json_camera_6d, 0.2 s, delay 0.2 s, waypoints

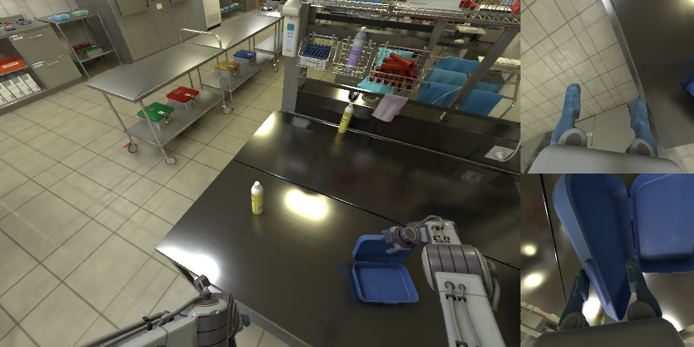R 475 252 777, 1 44 90, -2 90 -44, 52. L -74 345 468, 0 67 75, 94 -26 23, 72. Base. Camera 912, 0 -67 -75
{"right": {"position": [0.475, 0.252, 0.777], "rotation": [1.000, 0.014, -0.014, -0.018, 0.896, -0.445], "gripper": 0.052}, "left": {"position": [-0.074, 0.345, 0.468], "rotation": [-0.348, -0.699, 0.625, 0.938, -0.259, 0.232], "gripper": 0.072}, "base": [0.000, 0.000, 0.000]}

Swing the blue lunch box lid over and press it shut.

{"right": {"position": [0.474, 0.303, 0.733], "rotation": [1.000, 0.010, -0.016, -0.015, 0.953, -0.302], "gripper": 0.052}, "left": {"position": [-0.074, 0.345, 0.468], "rotation": [-0.348, -0.699, 0.625, 0.938, -0.259, 0.232], "gripper": 0.072}, "base": [0.000, 0.000, 0.000]}
